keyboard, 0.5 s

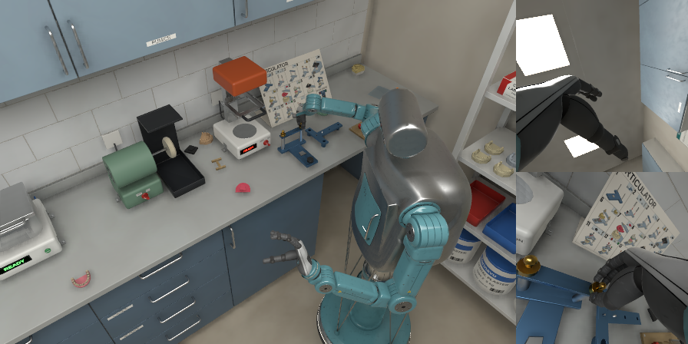R 174 1213 1571, 0 100 1, -19 -1 98, 19, tips 14 30 124, 24 64 125, 6 63 125. L 5 995 698, -97 -22 -2, -22 97 -11, 96, tips 15 12 123, 21 -106 124, 4 -106 125. Base. Camera 2232, -2 70 72, 100 3 0

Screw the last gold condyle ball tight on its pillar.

R> r4 q17 z8 thumb 0 -5 0 index 0 4 0 middle 0 6 0
